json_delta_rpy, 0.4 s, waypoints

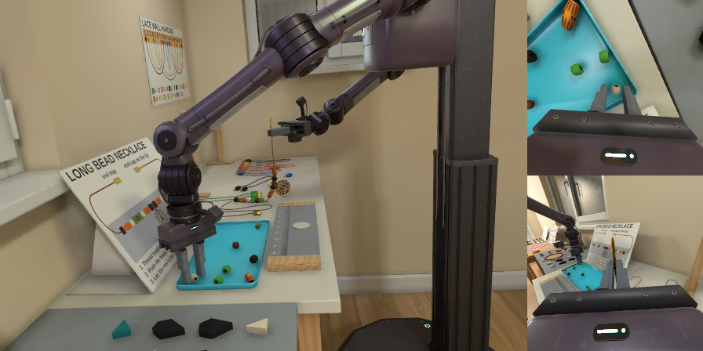R 414 -174 228, 71 70 0, 70 -71 -1, 4. L 558 371 23, 0 0 -100, 62 79 0, 26. Base. Camera 305 1141 417, 11 -96 -24, -99 -9 -8

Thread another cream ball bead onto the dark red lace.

{"right": {"position": {"x": -0.6, "y": 0.6, "z": -0.3}, "rotation": {"roll": -0.1, "pitch": 0.2, "yaw": 0.0}, "grip": 0.00}, "left": {"position": {"x": 0.0, "y": 0.0, "z": -6.0}, "grip": 0.09}, "base": {"forward": 0.6, "left": -0.4, "turn_left": 0.0}}
